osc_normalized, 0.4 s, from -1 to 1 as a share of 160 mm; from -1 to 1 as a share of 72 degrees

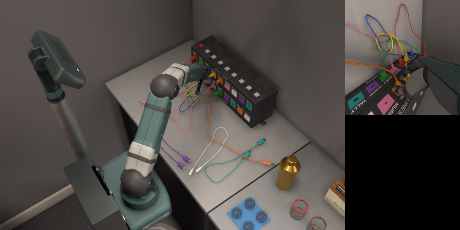R 663 360 151, 68 -26 -69, 0 93 -36, 10, tips 15 29 124, 15 65 125, 7 44 74. Base. Camera -115 -640 1497, 29 55 -78, 84 -54 -6

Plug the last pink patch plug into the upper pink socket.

[-0.369, -0.014, 0.315, 0.002, -0.002, 0.040, 0.80, 0.000, 0.000, 0.000, 0.000, 0.000, 0.000, 0.000, 0.000, 0.000, 0.000, 0.000, 0.000]
